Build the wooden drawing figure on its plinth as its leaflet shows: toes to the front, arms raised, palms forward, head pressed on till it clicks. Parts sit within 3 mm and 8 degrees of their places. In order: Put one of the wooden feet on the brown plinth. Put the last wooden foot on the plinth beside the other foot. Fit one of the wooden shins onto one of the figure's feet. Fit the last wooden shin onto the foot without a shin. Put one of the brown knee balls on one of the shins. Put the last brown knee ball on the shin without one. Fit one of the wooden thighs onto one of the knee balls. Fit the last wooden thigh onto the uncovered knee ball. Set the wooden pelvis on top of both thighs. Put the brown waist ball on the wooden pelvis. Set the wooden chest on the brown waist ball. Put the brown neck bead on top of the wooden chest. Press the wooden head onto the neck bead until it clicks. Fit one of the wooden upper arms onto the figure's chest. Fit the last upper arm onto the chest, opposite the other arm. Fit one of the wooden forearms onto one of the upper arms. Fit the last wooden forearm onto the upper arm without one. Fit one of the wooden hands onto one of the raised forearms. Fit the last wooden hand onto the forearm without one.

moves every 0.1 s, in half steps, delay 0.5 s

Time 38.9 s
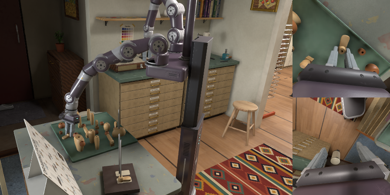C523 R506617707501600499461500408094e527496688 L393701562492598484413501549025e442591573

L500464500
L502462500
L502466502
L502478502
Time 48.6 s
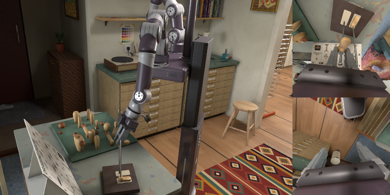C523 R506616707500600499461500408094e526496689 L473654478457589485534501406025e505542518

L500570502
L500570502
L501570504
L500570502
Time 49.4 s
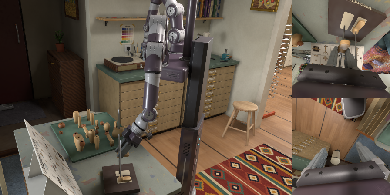C523 R506616707500600499461500408094e526496689 L473672478443580481534501406025e510563517

L500538502
L500520502
hold
hold
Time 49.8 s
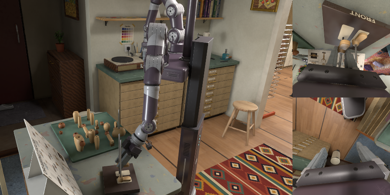C523 R506616707500600499461500408094e526496689 L473686478443580481534501406025e510577517

L500500500500500500510
L500500500500500500508
hold
L500502502
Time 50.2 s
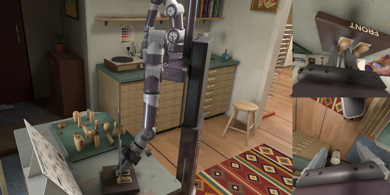C523 R506616707500600499461500408094e526496689 L473694478443580481534501406025e510586517

hold
hold
hold
hold
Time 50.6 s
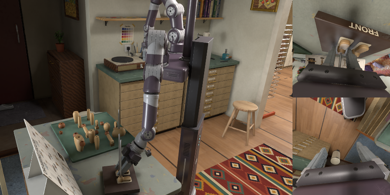C523 R506616707500600499461500408094e526496689 L473695478443580480534501406033e510586517

L505482503
L509464503
L511454504
L513452506
Re500498498 L526448508e517440495
L540444511
L555438515
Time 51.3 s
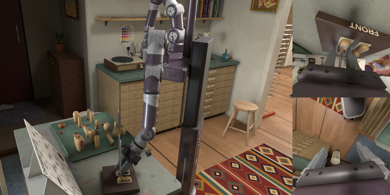C523 R506616707500600499461500408094e526496689 L473693478443580480534501406033e510585517

L560434520500502500508
L539442536500512500500
L507456554502524500500
L468482564502532500500
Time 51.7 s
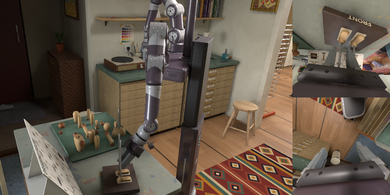C523 R506616707501600499461500408094e526496689 L476684478443580480534501406033e512574517

L440500567502536500500
L429512569502540500500
L429512569502540500500
L429512569500540500500
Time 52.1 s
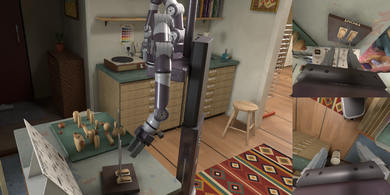C523 R506616707501600499461500408094e526496689 L487671482443580480533500406041e520560520

L431510569500538500500
L431510569500538500500e442502506
L431510571500540500500
L431510569500540500500
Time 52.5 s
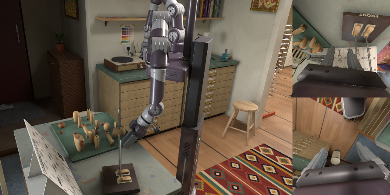C523 R506616707500600499461500408094e526496689 L478668496440580496508501400041e514557521

L431510569500538500500
L432510566500538500500
L436512564500536500500
L445516556500532500500
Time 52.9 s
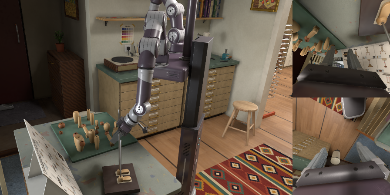C523 R506616707500600499461500408094e526496689 L463670510442581512480501402041e502558523

L457520546500526500500
L474522527500516500500
L490520512
L500514502
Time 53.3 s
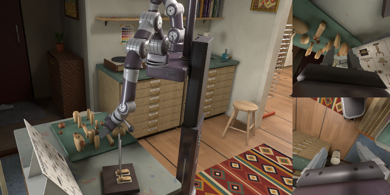C523 R506616707500600499461500408094e526496689 L449672524449581528454501411041e489560527

L502510500
hold
L500504500
hold
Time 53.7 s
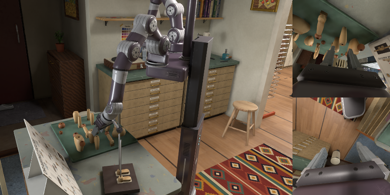C523 R506616707501600499461500408094e526496689 L439676533455582537438501421041e480564530

hold
L502502502
L502502502
hold
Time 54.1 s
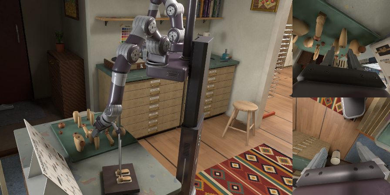C523 R506616707500600499461500408094e526496689 L439678533455581537438501422041e480566530

hold
L502518500500500502500
L500536500
L502546500
L502544500
L502536500
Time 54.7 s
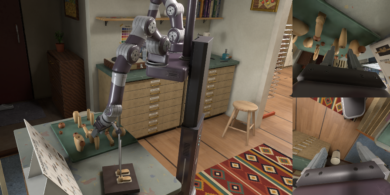C523 R506616707501600499461500408094e526496689 L439678533455581537438501422041e480567530

L502524502
L502512500
hold
L502502502
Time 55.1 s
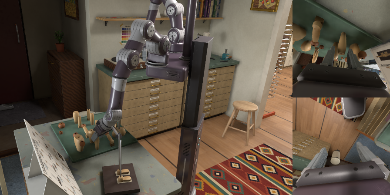C523 R506616707500600499461500408094e526496689 L439685533455581537438501422041e480573529

L502502502500500500480
hold
hold
hold
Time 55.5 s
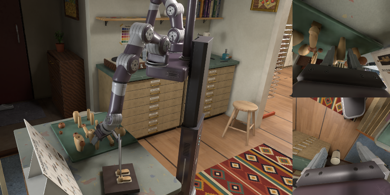C523 R506616707501600499461500408094e526496689 L439689533455581537438501422041e480578529

L500500502
L500492502
L502484502
L502472500
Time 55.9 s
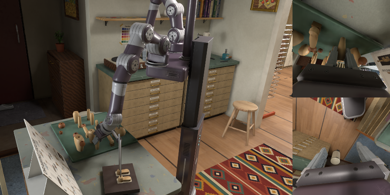C523 R506616707501600499461500408094e526496689 L439689533455581537438501422026e480578529

L502464502
L502462502
L500468502
L500480502
L500490500
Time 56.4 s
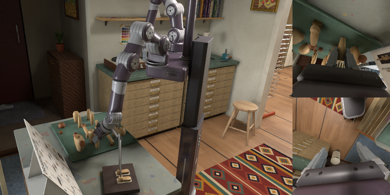C523 R506616707501600499461500408094e526496689 L439687533455581537438501422026e480576530

hold
hold
L502502502
hold
